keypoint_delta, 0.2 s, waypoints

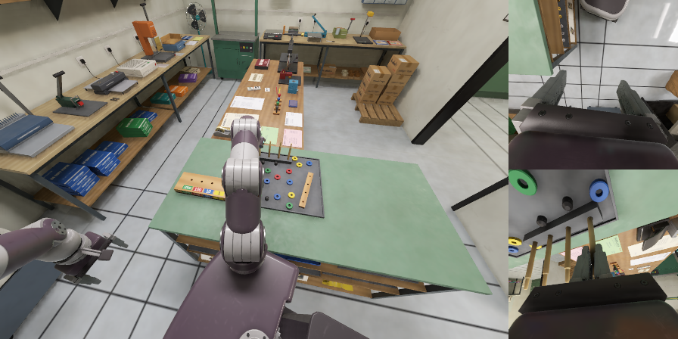R 30 678 750, 24 83 51, -90 0 43, 11. L -452 590 118, 0 100 0, -32 0 -95, 94. Base. Head -65 50. Camera 802, 0 77 64, 100 0 0

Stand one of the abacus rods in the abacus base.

R402454450491500504510500495 L500500501499499498501501497 B500500500 E503500
